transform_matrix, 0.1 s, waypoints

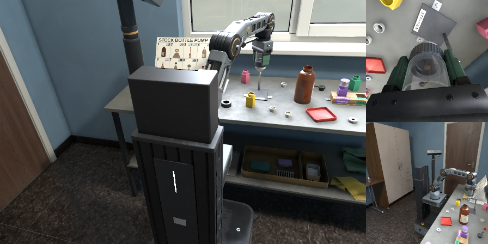R 548 -166 199, 0 0 -100, 76 65 0, 56. Base. Camera -761 -269 682, 78 32 -54, 34 -94 -7
matrix: -0.648 0.762 -0.003 0.548 0.762 0.648 -0.004 -0.166 -0.001 -0.005 -1.000 0.199; gripper: 0.056
base: 0.000 0.000 0.000

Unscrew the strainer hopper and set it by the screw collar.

matrix: -0.837 0.547 -0.001 0.547 0.547 0.837 -0.005 -0.165 -0.001 -0.005 -1.000 0.204; gripper: 0.046
base: 0.000 0.000 -0.001
